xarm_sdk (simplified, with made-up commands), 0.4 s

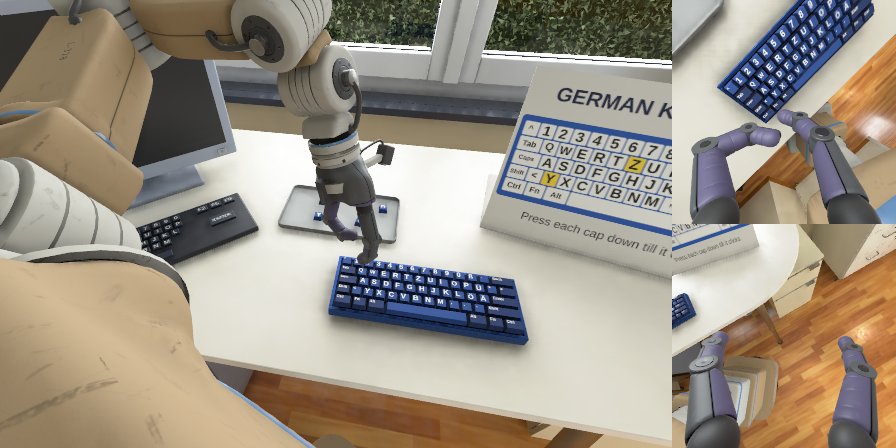R 316 -384 280, 60 13 -79, 8 -99 -11, 126, tips 0 -74 146, 0 74 147. L 309 244 114, -1 -35 -94, -4 -94 35, 0, tips 0 0 146, 0 -11 108. Base. Head 46 46. Camera 81 58 482, 48 50 -72, 72 -69 0
right.set_servo_cartesian([316.3, -383.8, 279.7, -172.0, -37.1, -0.5])
right.set_gripper_position(850)
right.move_thumb(0.0, -74.4, 146.1)
right.move_index(0.0, 73.6, 146.7)
left.set_servo_cartesian([309.2, 244.1, 114.0, 159.6, -0.4, -2.4])
left.set_gripper_position(0)
left.move_thumb(0.0, 0.2, 146.3)
left.move_index(0.0, -11.4, 108.1)
base.move(0.0, 0.0, 0.0)
head.move(46.3, 45.9)

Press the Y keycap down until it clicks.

right.set_servo_cartesian([316.1, -383.6, 279.8, -172.1, -37.2, -0.5])
left.set_servo_cartesian([293.9, 282.7, 158.0, 159.7, -0.2, -2.5])
left.move_index(0.0, -12.0, 108.8)
base.move(0.1, -0.1, 0.0)
